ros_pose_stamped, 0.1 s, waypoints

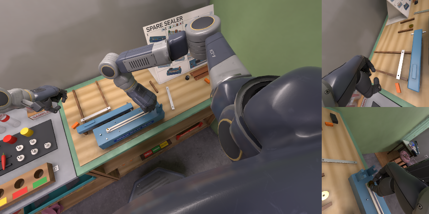R 406 -150 117, 0 1 -100, -82 -58 0, 1, tips 15 35 124, 16 58 125, 7 43 74, -10 40 67, -21 39 60. L 583 171 136, 0 0 -100, -71 71 0, 8, tips 17 -30 106, 18 -63 107, 7 -43 74, -10 -40 66, -21 -39 59. Base. Head -30 60. Camera 93 -32 684, 43 -25 -87, -50 -87 0
right_pose: {position: {x: 0.4057, y: -0.1503, z: 0.1165}, orientation: {x: -0.888, y: 0.460, z: 0.003, w: 0.002}}
right_gripper: {position: 0.0005}
right_thumb: {thumb_x: 0.0147, thumb_y: 0.0353, thumb_z: 0.1244}
right_index: {index_x: 0.0158, index_y: 0.0585, index_z: 0.1253}
right_middle: {middle_x: 0.0067, middle_y: 0.0432, middle_z: 0.0738}
right_ring: {ring_x: -0.0100, ring_y: 0.0401, ring_z: 0.0665}
right_little: {little_x: -0.0215, little_y: 0.0387, little_z: 0.0597}
left_pose: {position: {x: 0.5833, y: 0.1706, z: 0.1361}, orientation: {x: 0.382, y: -0.924, z: 0.000, w: 0.000}}
left_gripper: {position: 0.0083}
left_thumb: {thumb_x: 0.0172, thumb_y: -0.0301, thumb_z: 0.1061}
left_index: {index_x: 0.0177, index_y: -0.0633, index_z: 0.1073}
left_middle: {middle_x: 0.0066, middle_y: -0.0434, middle_z: 0.0736}
left_ring: {ring_x: -0.0096, ring_y: -0.0400, ring_z: 0.0659}
left_little: {little_x: -0.0210, little_y: -0.0393, little_z: 0.0592}
base: {forward: 0.0000, left: 0.0000, turn_left: 0.000}
head: {pan: -0.524, tilt: 1.046}

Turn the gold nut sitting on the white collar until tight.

right_pose: {position: {x: 0.4057, y: -0.1501, z: 0.1127}, orientation: {x: -0.946, y: 0.323, z: 0.001, w: 0.001}}
right_gripper: {position: 0.0000}
right_thumb: {thumb_x: 0.0147, thumb_y: 0.0351, thumb_z: 0.1244}
right_index: {index_x: 0.0155, index_y: 0.0579, index_z: 0.1255}
right_middle: {middle_x: 0.0066, middle_y: 0.0440, middle_z: 0.0738}
right_ring: {ring_x: -0.0101, ring_y: 0.0395, ring_z: 0.0660}
right_little: {little_x: -0.0212, little_y: 0.0386, little_z: 0.0596}
left_pose: {position: {x: 0.5831, y: 0.1699, z: 0.1359}, orientation: {x: 0.382, y: -0.924, z: -0.001, w: -0.001}}
left_gripper: {position: 0.0092}
left_thumb: {thumb_x: 0.0172, thumb_y: -0.0299, thumb_z: 0.1054}
left_index: {index_x: 0.0182, index_y: -0.0633, index_z: 0.1072}
left_middle: {middle_x: 0.0066, middle_y: -0.0435, middle_z: 0.0738}
left_ring: {ring_x: -0.0096, ring_y: -0.0400, ring_z: 0.0660}
left_little: {little_x: -0.0217, little_y: -0.0390, little_z: 0.0593}
base: {forward: -0.0002, left: 0.0004, turn_left: -0.001}
